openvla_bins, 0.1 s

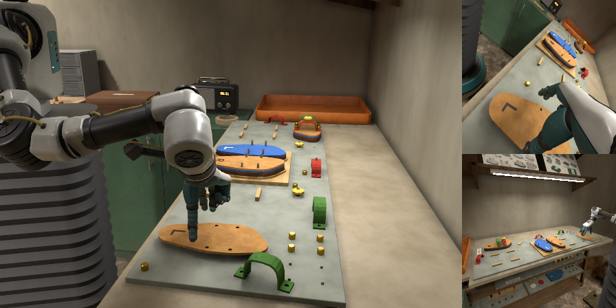R -57 127 750, 1 94 34, 19 -33 92, 96, tips 15 -12 123, 24 106 124, 7 106 126, -10 40 66, -21 39 60. Base. Camera 429, -1 -94 -33

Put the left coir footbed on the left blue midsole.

128 133 130 128 126 128 255 128 128 128 128 128 128 128 128 128 128 128 128 128 128 128 128 128 128
